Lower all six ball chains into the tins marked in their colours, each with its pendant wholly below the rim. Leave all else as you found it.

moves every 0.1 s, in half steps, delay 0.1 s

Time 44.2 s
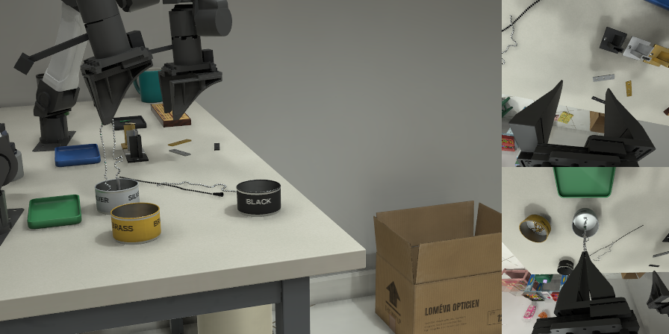C516 R443560519514599507455500589003 L459568595497600501465499594075

R509624505494500521500
R508608503496500517500
R511584505497498510500
R513560505501498506500
R511538505
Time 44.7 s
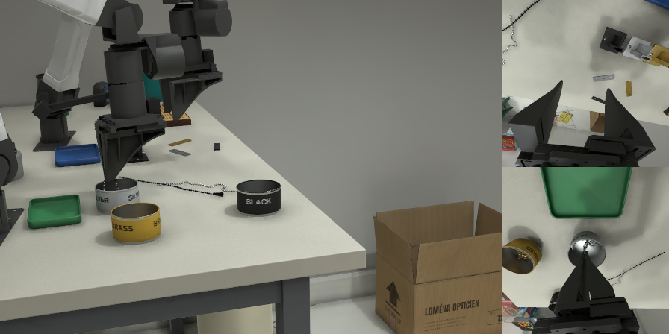C516 R442581519497600500455499589003 L459568595497600501465499594075

hold
R504514502
R500510500500500502500
hold
hold
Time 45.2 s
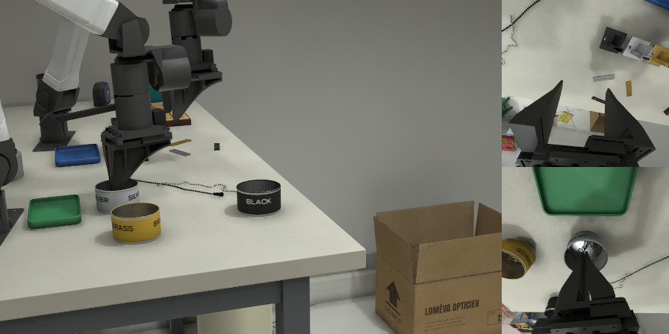C516 R444585520498600501455498589003 L459568595497600501465499594075

hold
R498508498500500504519
hold
hold
hold
R498504498500500502500
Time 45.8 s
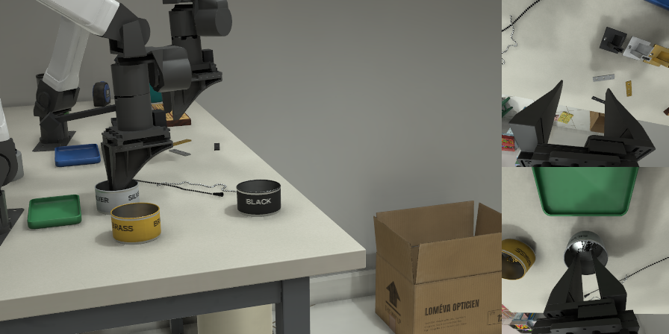C516 R443585520497600500455498589022 L459568595497600501465499594075

R498490498
R498470498
R504444504500506502500
R519422512500516500500
R540426530502536498500
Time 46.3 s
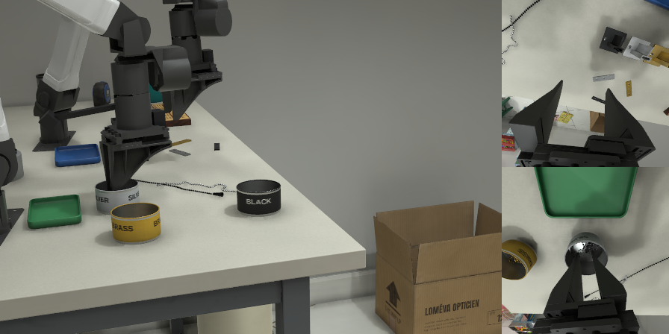C516 R443582520496600500455498589022 L459568595497600501465499594075

R553446544500556500500
R563474557497576506500
R572494568495590511500
R581502577497600508500
R590502580496606504500
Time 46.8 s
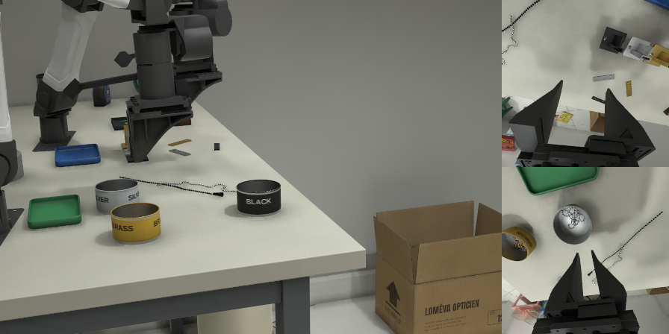C516 R455574529498600501484499599022 L459568595497600500465499594075

R590502582498608502500
R588510581496608502500
R577528574496598504500
R562546565497586506500
R542554548497564506500
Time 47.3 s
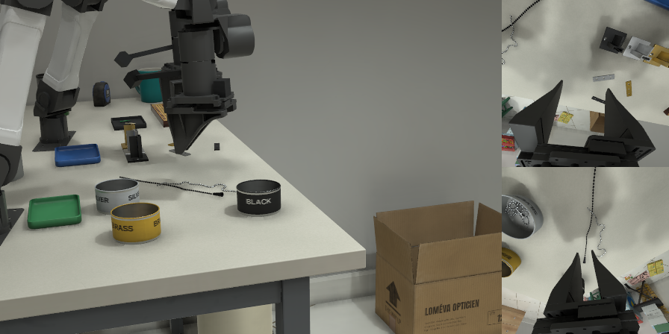C516 R472575543499600501539499592022 L459568595498600500465499594075

R526552533498544504500
R519536524
hold
hold
hold
